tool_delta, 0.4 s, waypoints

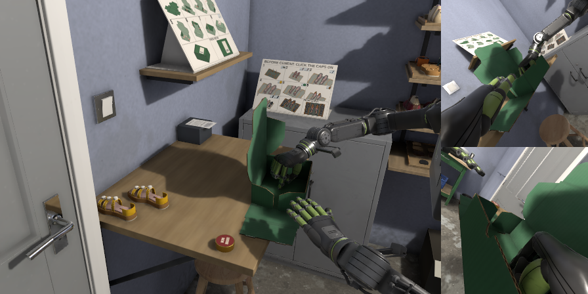R 208 583 996, -35 91 -24, -76 -42 -50, 0, tips 21 44 80, 17 50 125, 6 44 74, -10 41 66, -22 39 60. L 244 566 698, -14 81 56, 25 58 -78, 30, tips 57 -103 74, 27 -143 97, 5 -154 102, -17 -145 97, -40 -123 85. Base. Camera 1515, 1 41 91, 100 -1 0

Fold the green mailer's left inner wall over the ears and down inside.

R500489519504500500500t501500500i499504501m500500500r500500501l500500501 L521573518484484479499t498499500i500500500m500501500r500501500l500501501 B500500500
